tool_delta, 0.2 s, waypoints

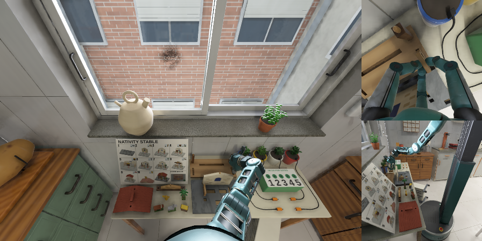R 340 801 423, 13 97 22, 51 12 -85, 3, tips 0 -6 150, 15 9 152, -5 3 151. Base. Head 25 43. Camera 883, 0 68 73, 100 0 0

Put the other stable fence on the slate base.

R498533483501500501522t500521485i467481474m529483473
